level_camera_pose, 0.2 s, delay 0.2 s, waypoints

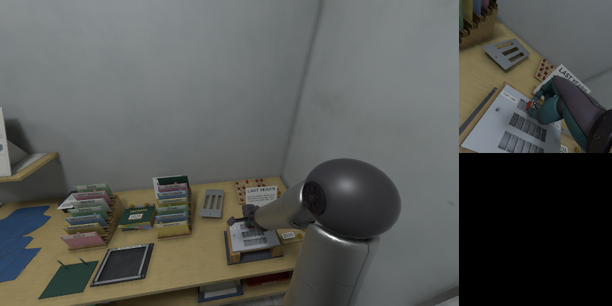R 79 660 431, 0 100 4, -14 -4 99, 5, tips 15 33 124, 16 62 125, 7 45 63, -10 43 56, -22 42 51. Base. Camera 784, 0 54 84, 100 0 0
R520665358500600504486496599005t500500500i500500500m500500500r500500500l500500500 B500500500

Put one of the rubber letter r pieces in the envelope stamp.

R520668358500600504487496599000t500503499i500497499m499500503r500499503l501499502
